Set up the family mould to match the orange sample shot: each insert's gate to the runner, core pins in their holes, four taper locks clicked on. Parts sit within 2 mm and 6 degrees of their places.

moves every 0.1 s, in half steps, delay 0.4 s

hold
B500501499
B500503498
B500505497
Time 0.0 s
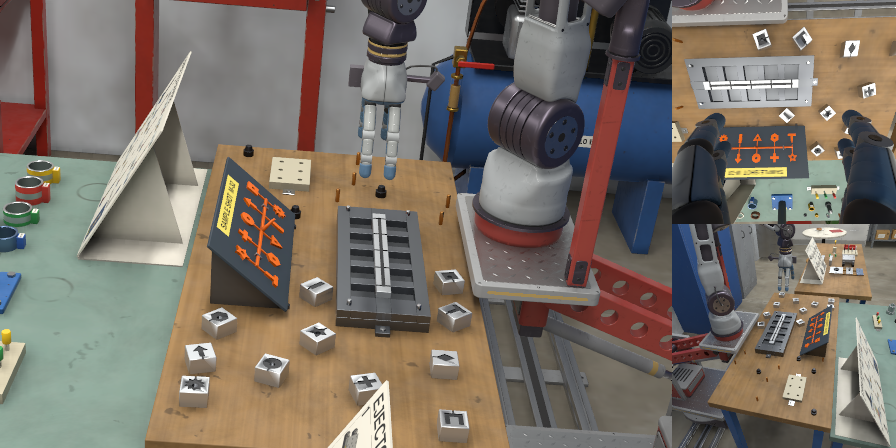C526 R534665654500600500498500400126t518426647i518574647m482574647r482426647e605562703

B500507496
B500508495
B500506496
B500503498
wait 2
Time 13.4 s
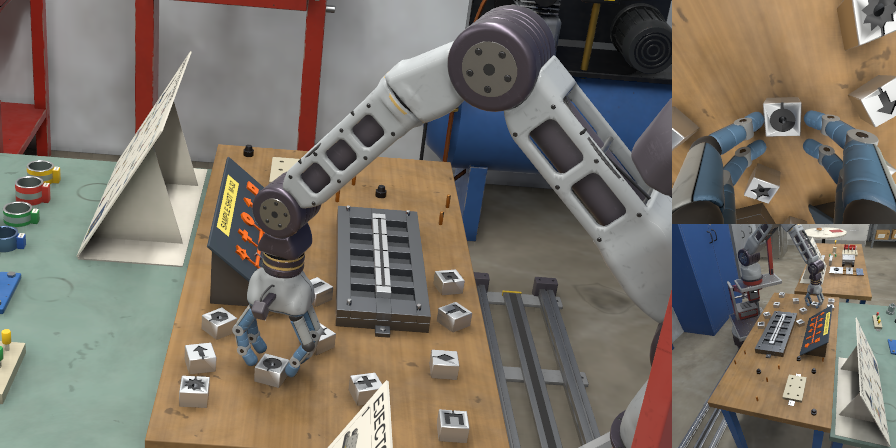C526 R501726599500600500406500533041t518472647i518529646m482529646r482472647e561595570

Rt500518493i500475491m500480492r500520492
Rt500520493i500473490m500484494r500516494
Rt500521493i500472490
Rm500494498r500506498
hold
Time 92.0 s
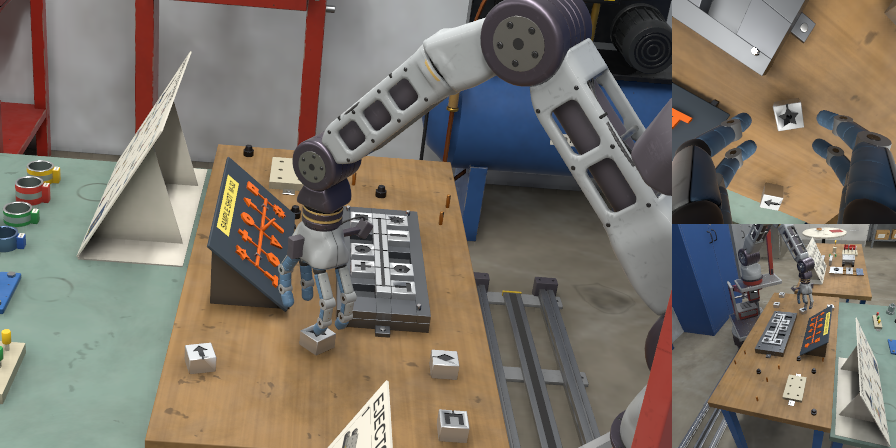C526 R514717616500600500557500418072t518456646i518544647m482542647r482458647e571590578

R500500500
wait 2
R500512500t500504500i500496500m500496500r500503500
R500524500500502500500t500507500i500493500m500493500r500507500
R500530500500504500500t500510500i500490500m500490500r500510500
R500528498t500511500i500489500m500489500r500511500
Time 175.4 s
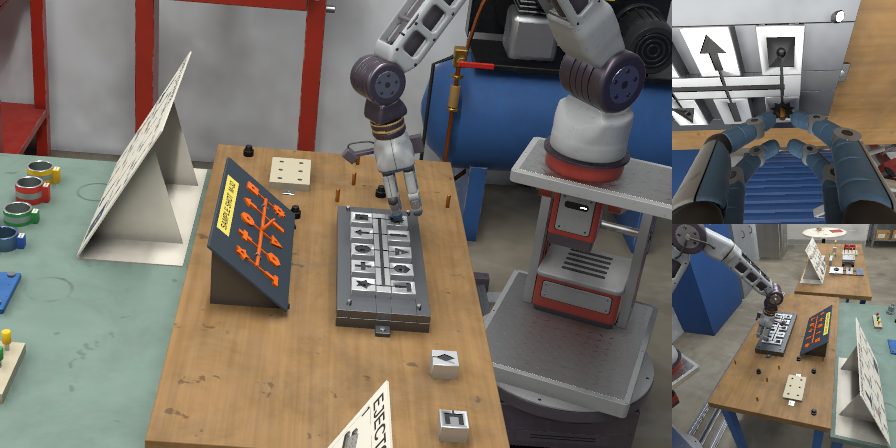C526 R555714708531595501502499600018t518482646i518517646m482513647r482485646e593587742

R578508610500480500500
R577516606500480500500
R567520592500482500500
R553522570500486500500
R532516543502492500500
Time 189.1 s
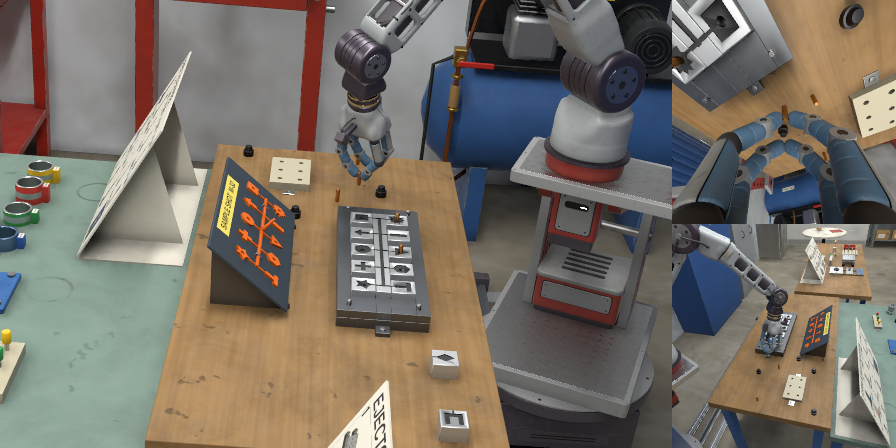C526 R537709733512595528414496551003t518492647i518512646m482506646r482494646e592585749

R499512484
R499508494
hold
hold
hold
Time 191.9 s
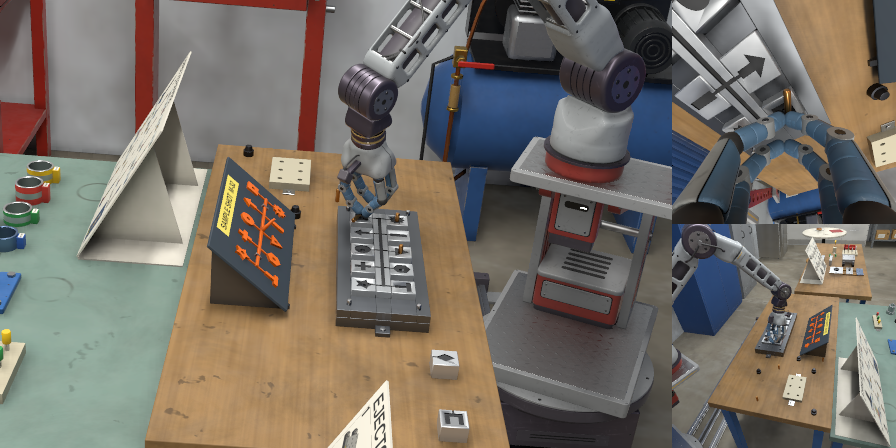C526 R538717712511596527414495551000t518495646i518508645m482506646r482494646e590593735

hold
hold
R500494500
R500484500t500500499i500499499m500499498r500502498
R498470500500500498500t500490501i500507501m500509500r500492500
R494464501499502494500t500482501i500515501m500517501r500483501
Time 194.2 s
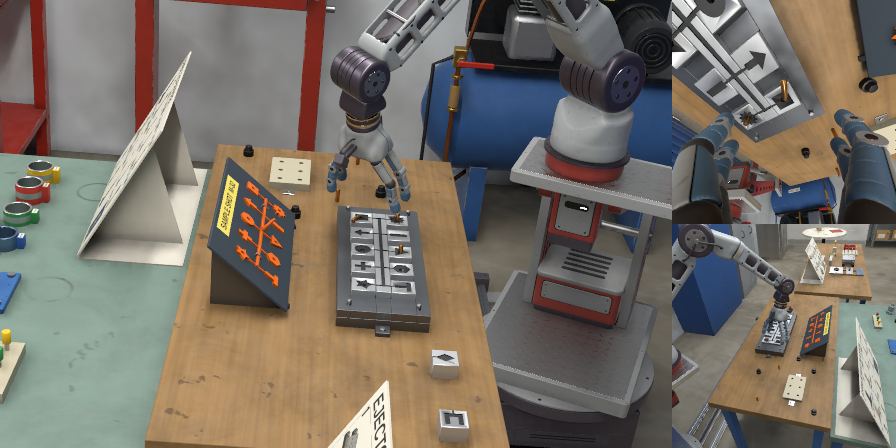C526 R537709712516595526414500552120t518433648i518569648m482569648r482431648e591591737

R500502500496500503500t500513500i500492500m500493500r500507500
R498502500489498508500t500512500i500490500m500490500r500510500
R496502499480496512500t500508500i500490500m500490500r500510500
R496504499474494515500t500506500i500490500m500490500r500510500
R496506499471494517500t500505500i500489500m500490500r500510500
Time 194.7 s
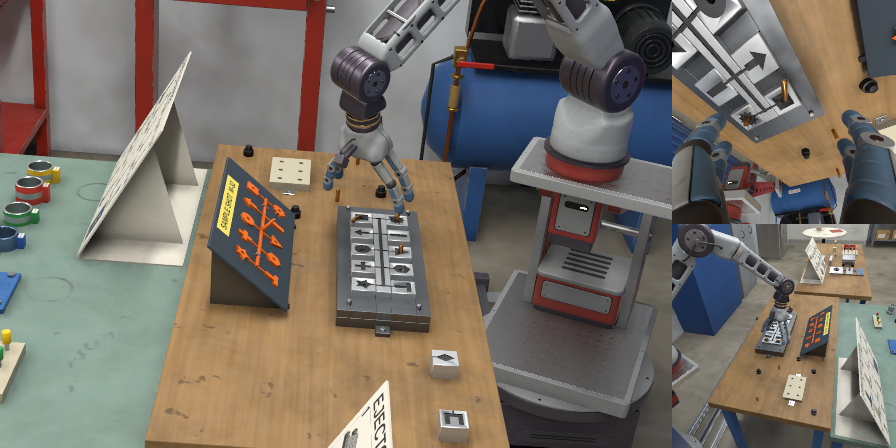C526 R537709712515596525414500552124t518431647i518571647m482571647r482429647e591591737

R496504499476496514500t500504500i500489500m500489500r500511500
R496502501485498509500t500505500i500489500m500489500r500511500
R498504498492498503500t500506500i500489497m500489497r500511497
Rt500507500i500489493m500489493r500511493
R500500500t500508500i500489489m500489489r500511489
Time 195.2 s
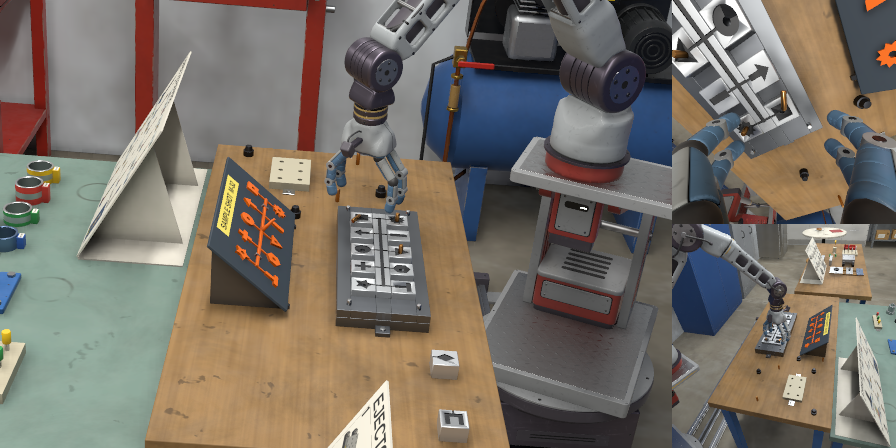C526 R536711711503600505412500548094t518444647i518555647m482555647r482445647e595586743

Rt500508496i500490487m500490487r500510487
Rt500509493i500490491m500490491r500510491
Rt500509489i500490495m500490495r500510495
Rt500509487i500490498m500490498r500510498
Rt500509491i500490499m500490499r500510499
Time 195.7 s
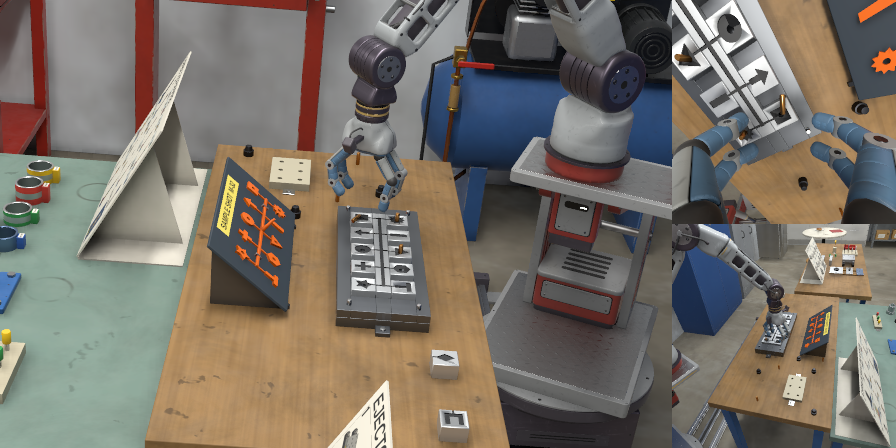C526 R535711711500600500412500547065t518454647i518536638m482536638r482464638e596584745

Rt500508496i500495500m500495500r500505500
Rt500507499i500495500m500495500r500505500
Rt500506500
Rt500505500
Rt500506500
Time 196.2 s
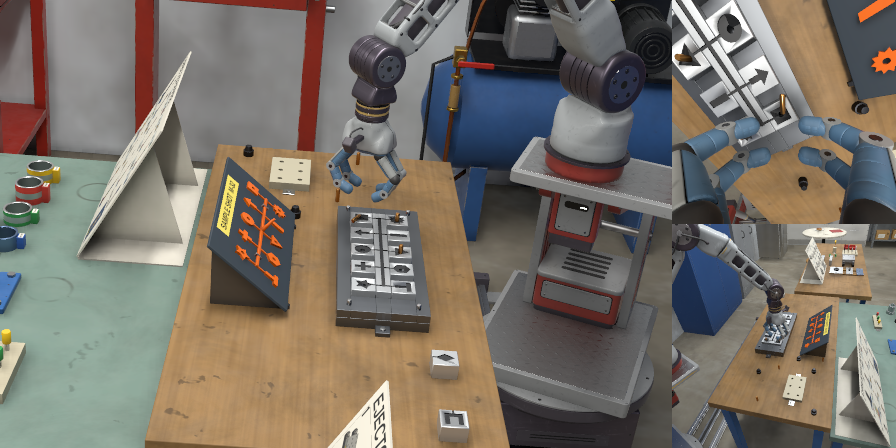C526 R535711711500600500412500547035t518470631i518521630m482521630r482479630e596584745

Rt500505500
Rt500501499i500498499m500497499r500503499
Rt500500499i500500501m500499500r500501500
R500502500t500501500i500499500
R500508500t500502500i500501500r500499500
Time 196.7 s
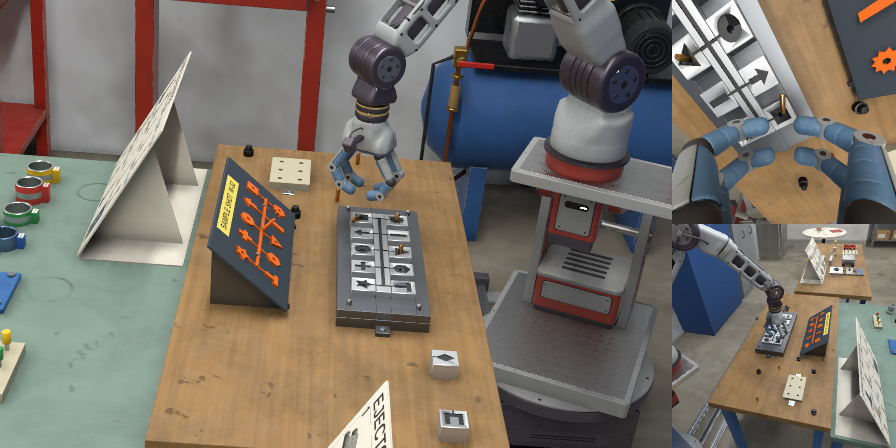C526 R535711711500600500412500547022t518480631i518517630m482518630r482482630e596584745

R500514500m500501500
R500520500t500501500i500501500r500499500
R502526500498502500500
R502530500
R500528502
R498522500
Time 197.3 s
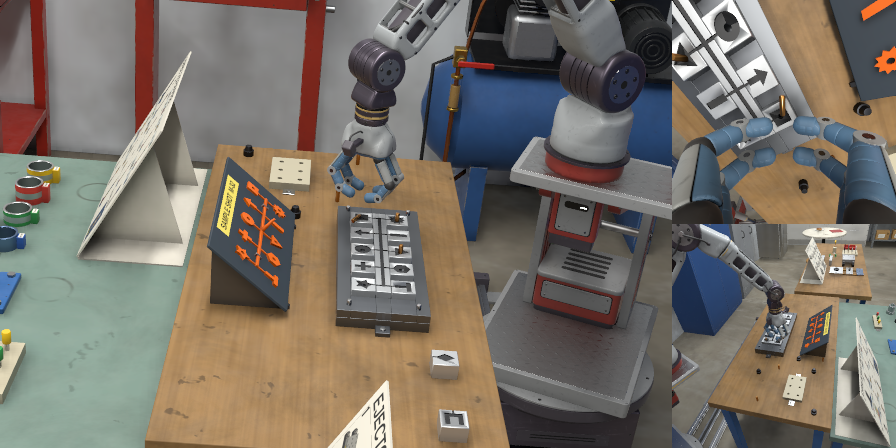C526 R535713711500600500412500547019t518482630i518517630m482517630r482483630e595585745

R500516500
hold
R500502500
hold
hold
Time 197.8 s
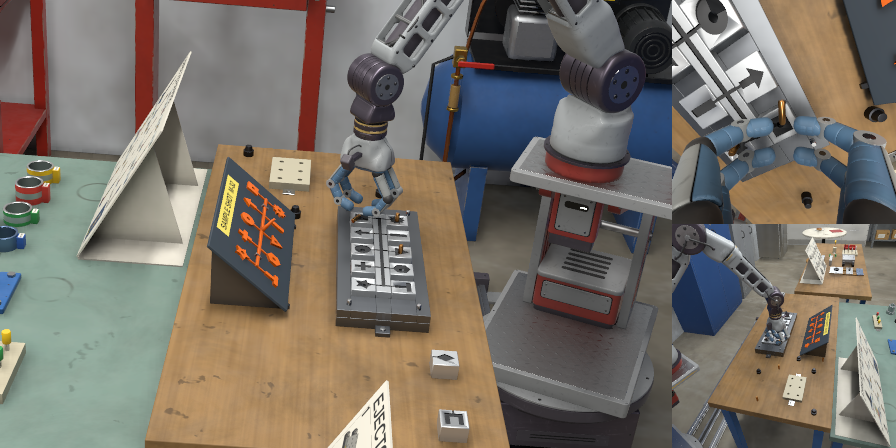C526 R535720711500600500412500548019t518482630i518518630m482517630r482483630e592587743

R500500500
R500502500
R500504500
hold
R500502500
R500502500
R500504500
hold
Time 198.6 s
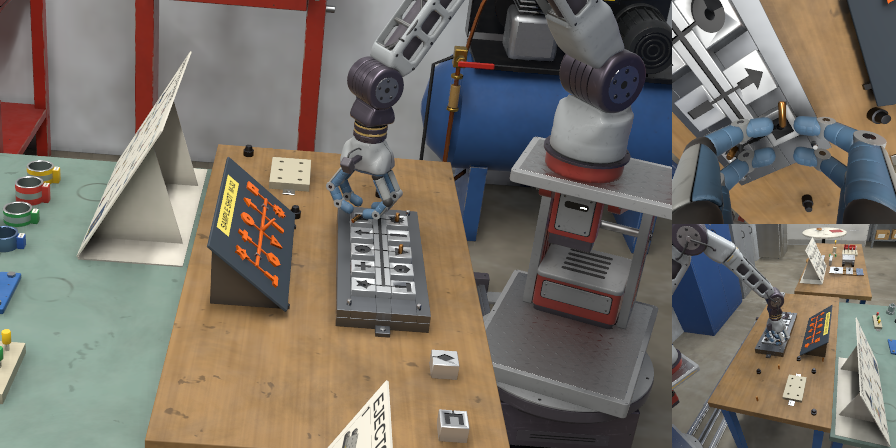C526 R536721711500600500412500548019t518482630i518518630m482517630r482483630e591588743

R500502500
R500502500
R500504500
hold
R500502500
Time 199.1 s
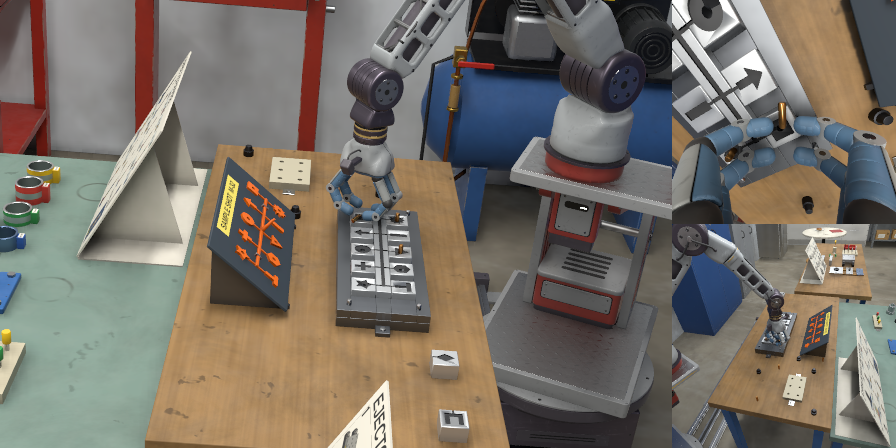C526 R536722711500600500412500548019t518482630i518518630m482517630r482483630e591588742

R500502500
R500504500
R500504500
hold
hold
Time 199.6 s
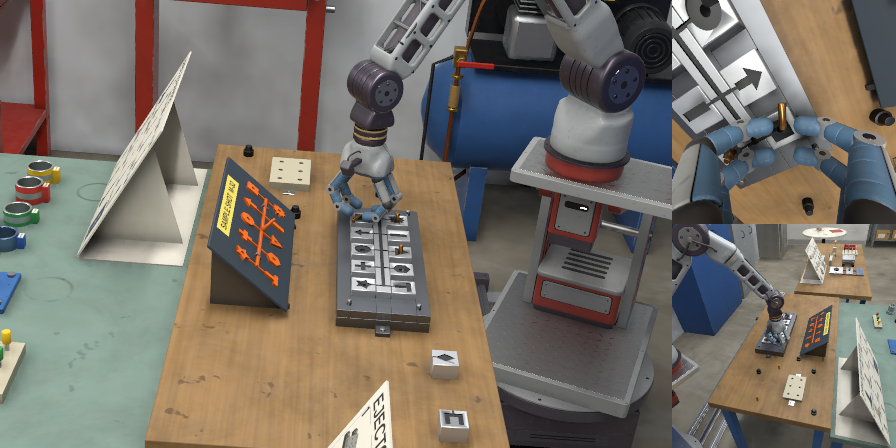C526 R536722711500600500412500548019t518482630i518518630m482517630r482483630e591589742

hold
Rt500501500i500499500m500499500
R500502500t500504500i500496500m500496500r500504500
Rt500505500i500495500m500495500
Rm500495500r500504500
Rt500503500i500496500m500495500r500504500
Rt500503501i500496501m500495501r500504501
Ri500496501m500495501r500504501
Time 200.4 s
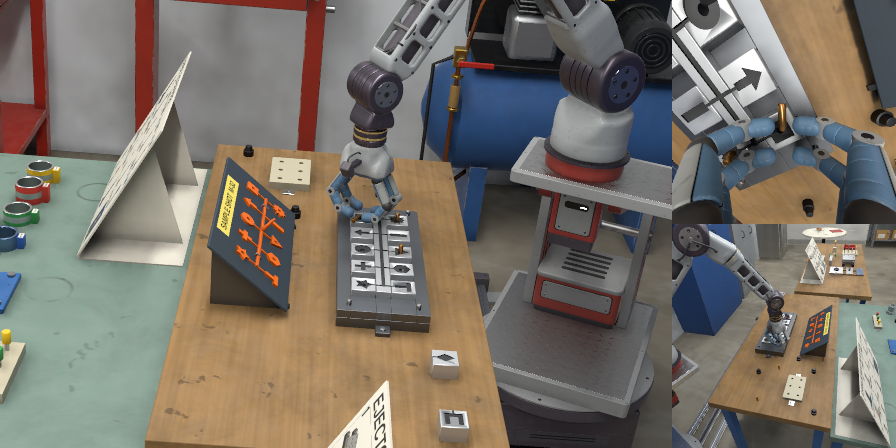C526 R536723711500600500412500548014t518485630i518515630m482515630r482484630e590589742

Rt500503501i500496501m500495500r500504501
Rt500499500i500501500m500495499r500505500
Ri500501500r500505500
R500502500t500501498i500497498m500498498r500502498
Rt500504498i500493497m500495496r500504497
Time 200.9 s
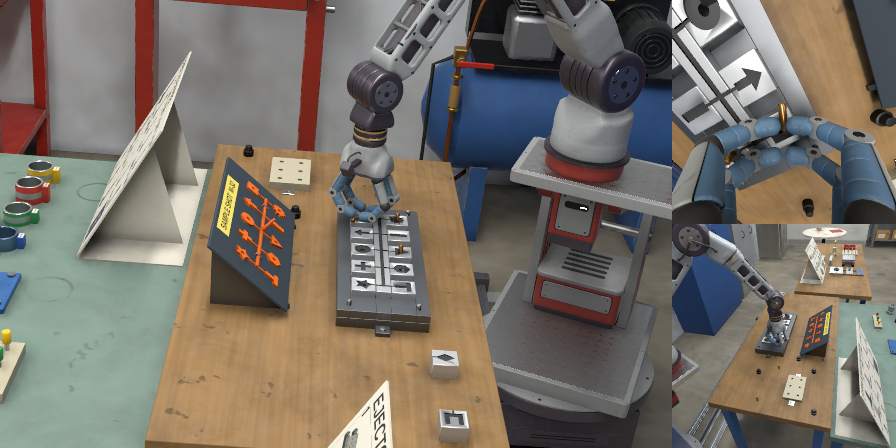C526 R536723711500600499412500548004t518490631i518510631m482508631r482490631e591589742

hold
hold
R500498500i500495498
R500494500
R500490500
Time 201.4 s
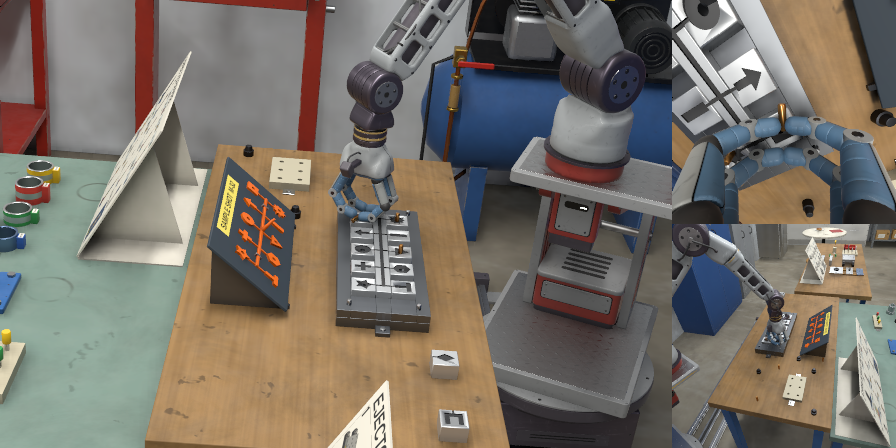C526 R536723711500600500412500548003t518490630i518509630m482505630r482493630e590589742

R500486500
R500480500
R500478500
R500486500
hold
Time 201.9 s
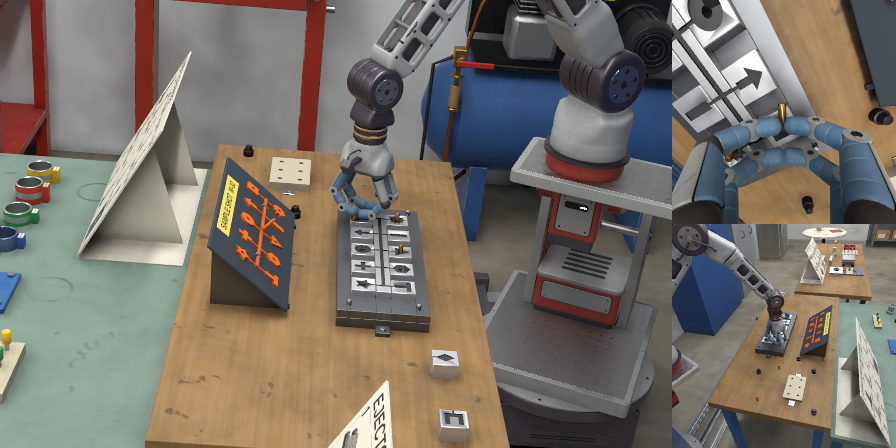C526 R536721711500600500412500548002t518490630i518508630m482505630r482493630e591588742

hold
R500496502502498500500
R499494506506496497500
R498488513513492494500
R500486522523488490500
R499486531532482486500
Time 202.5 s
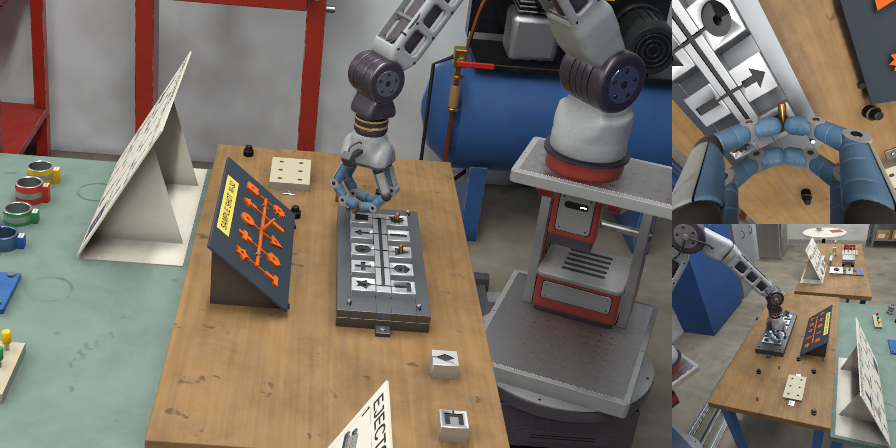C526 R536718711500600500412500548002t518490630i518508630m482505630r482493630e593587743

R499492539540476483500
R497494541544474484500
R499496543546474486500
R499498543549472487500
R501500540549472491500
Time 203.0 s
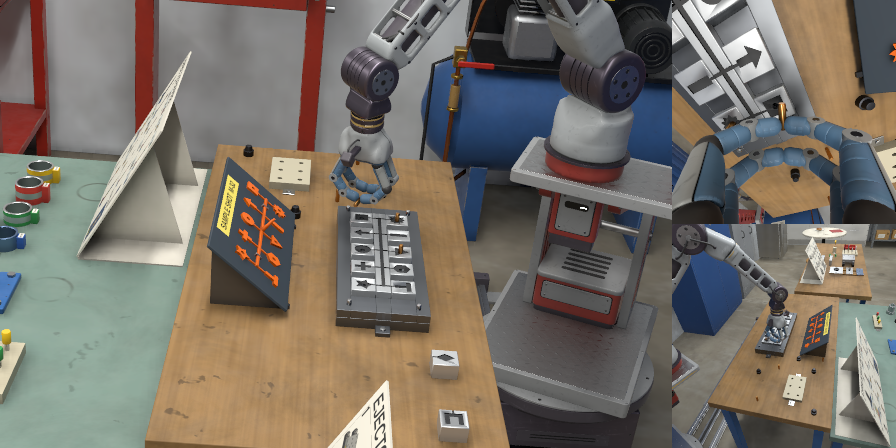C526 R536715716506599516408500539002t518490630i518508630m482505630r482493630e592588741

R500508536546474494500
R502516532542478497500
R502526524532484498500
R502532514520490499500
R499532508510494498500
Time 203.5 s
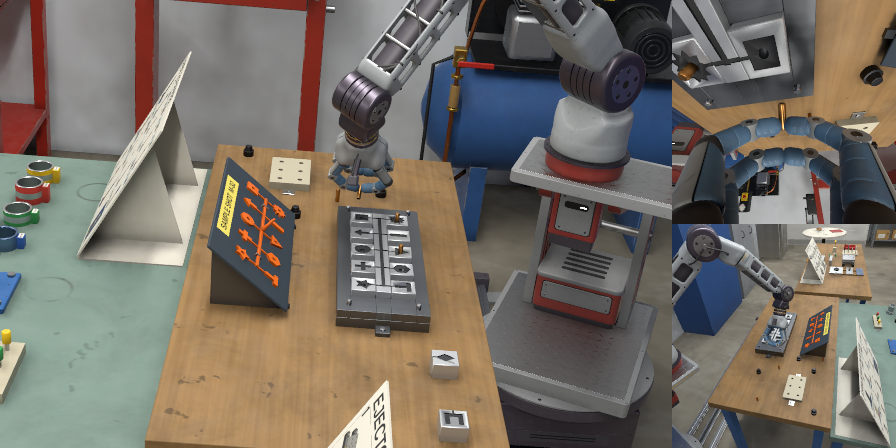C526 R535713728509582556401500515002t518490630i518508630m482505630r482493630e587597733

R501526504
R500516500
R500510500500500502500
hold
hold
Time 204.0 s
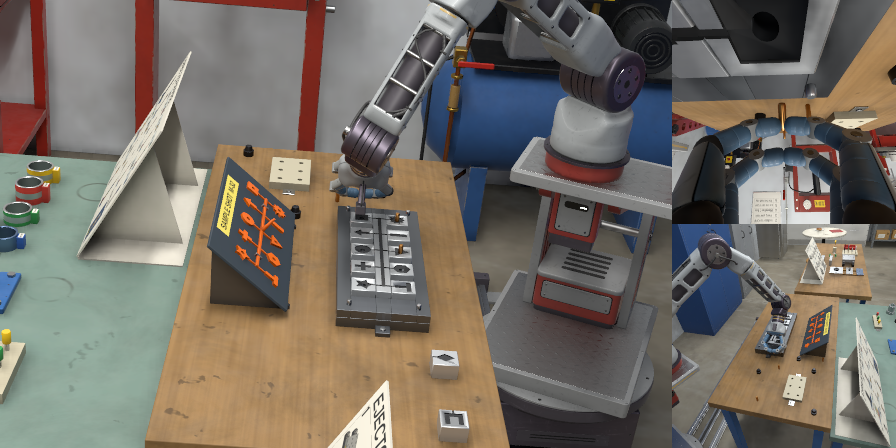C526 R535719735502566575400500502002t518490630i518508630m482505630r482493630e584606725

hold
R501500494
R500500488498500498500
R500498488489500498500
R501494492480500499500
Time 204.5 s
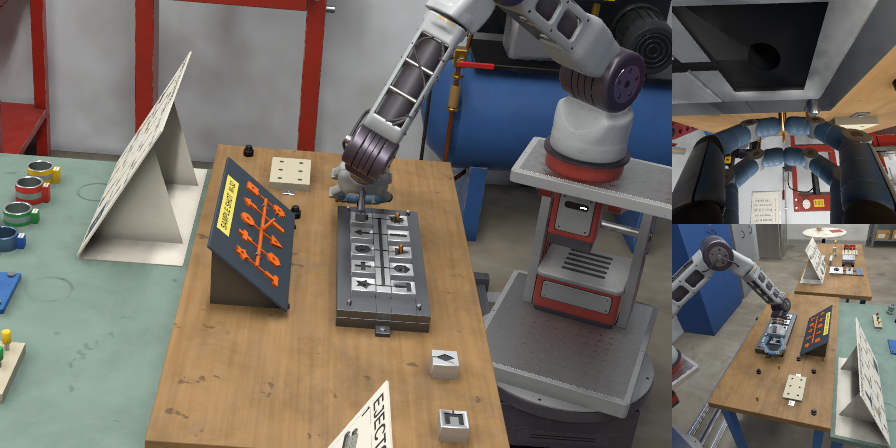C526 R535722735501566575400499501002t518490630i518508630m482505630r482493630e583607724

R501492494472500501500
R499494492466500502500
R499496494462500501500
R499496496462500501500
R499496496468500502500
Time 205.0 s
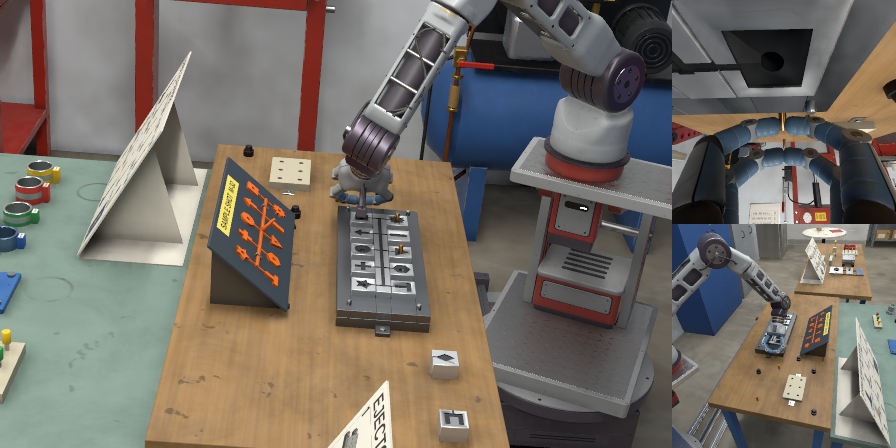C526 R535721732501573568400500501002t518490630i518508631m482505630r482493630e584605726

R499498496476500500500
R500500498484500501500
R500500498490500500500
R500498502
R499492506
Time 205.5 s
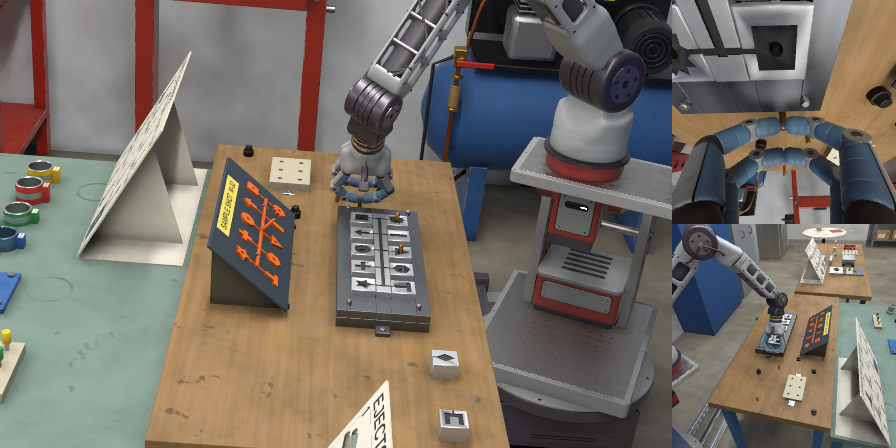C526 R535721730500590543400500501002t518490630i518508631m482505630r482493630e588594736

R501482508
R501476506
R499482504
hold
R500500500
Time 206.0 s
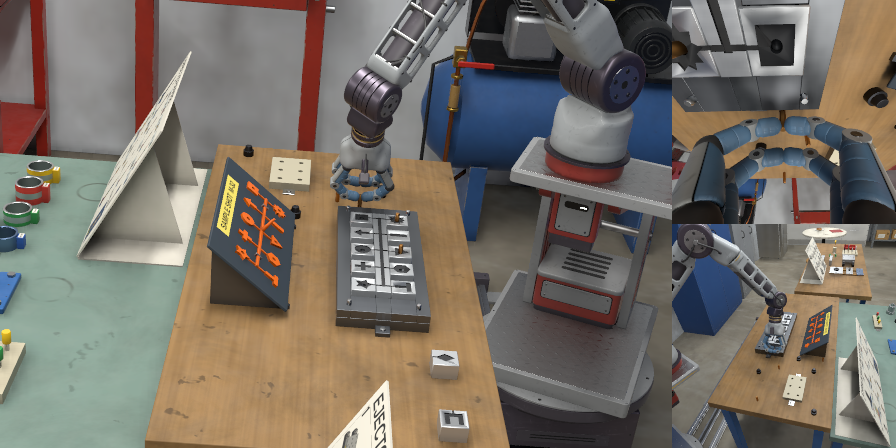C526 R535720730501593537400500501002t518490630i518508631m482505630r482493630e589591739

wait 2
R500494500
R500486500
R501474494500498500500
R500468486500494500500
R498474466502486500500
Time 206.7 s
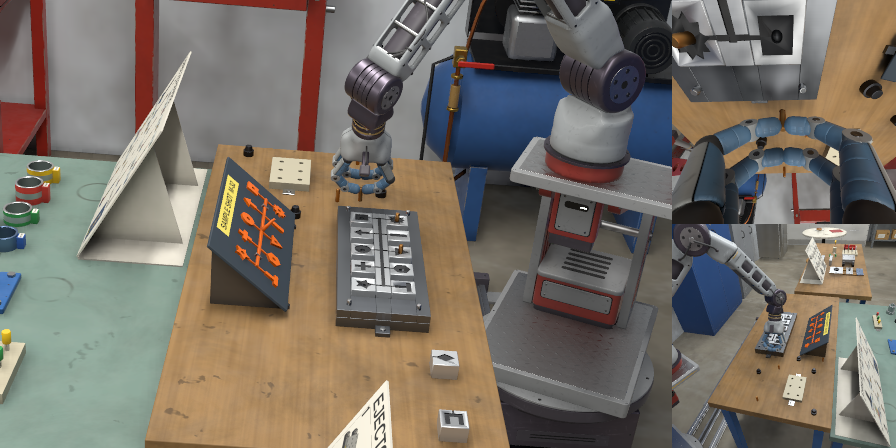C526 R535717731501593537400500501002t518490630i518508631m482505630r482493630e591589741

R499488447504480499500
R498500431506474501500
R498506431509472503500
R499514445509478503500
R500520465504488501500
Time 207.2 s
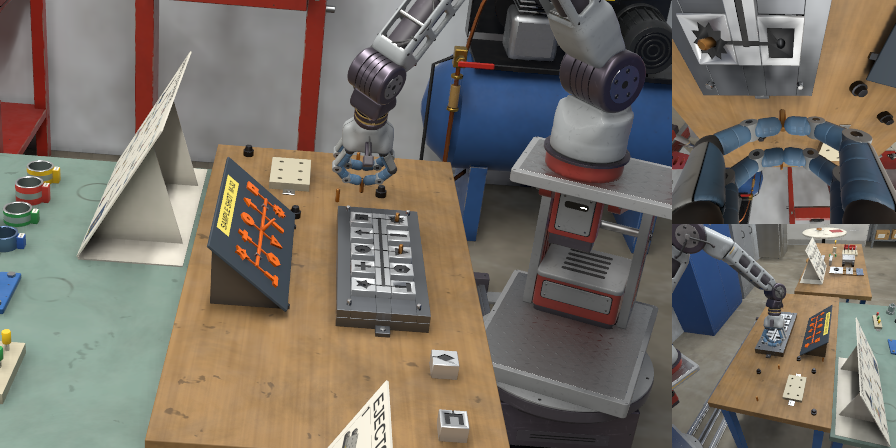C526 R535711728499593538400500496002t518490630i518508631m482505630r482493630e594587741

R499516484502494502500
R499510496
R500506500
hold
R500500500
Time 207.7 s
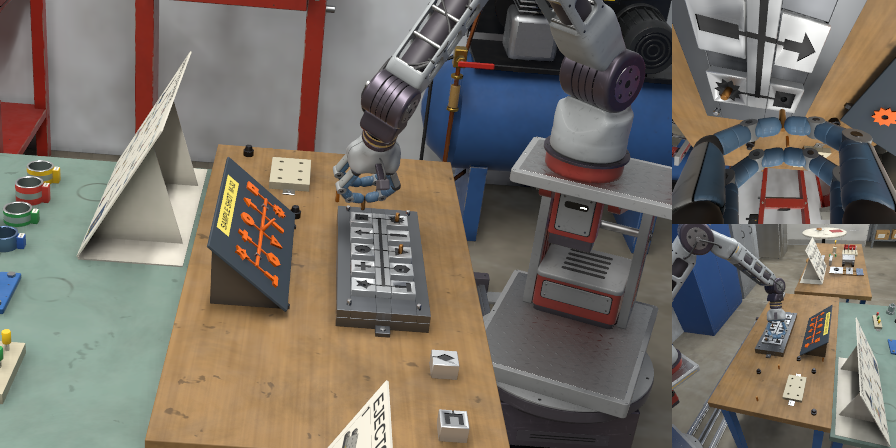C526 R534713713490590542403500477002t518490630i518508631m482505630r482493630e595592730

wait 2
R500500498
R501502496
R501504496
R500504498
R498504502
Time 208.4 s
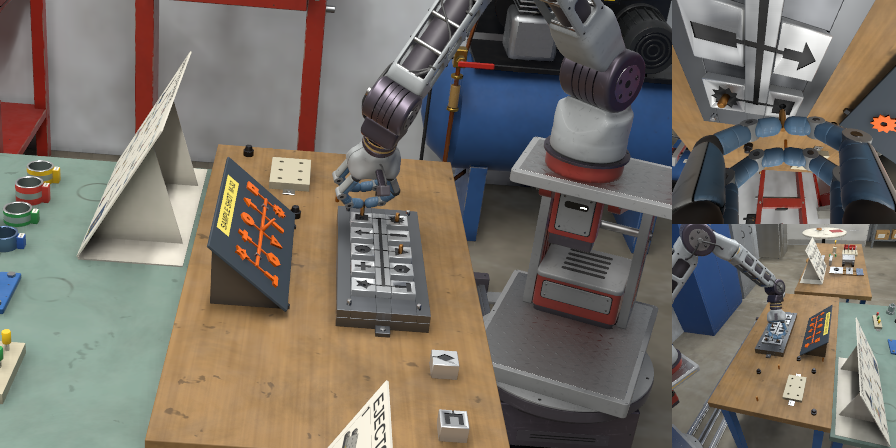C526 R534714712489590542403500476002t518490630i518508631m482505630r482493630e594593729

hold
R500502502
R500502502
R500504502
R500504500
